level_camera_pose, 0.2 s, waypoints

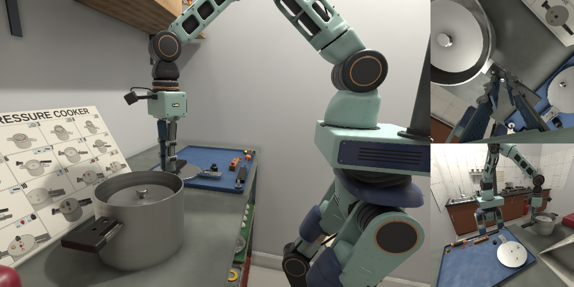R -121 188 562, 0 100 0, -63 0 78, 16. Base. Camera 1124, 0 23 97, 100 -2 0
R470547391500600500437500578016 B500500500

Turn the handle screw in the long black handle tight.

R470547391500600500400500492016 B499500500
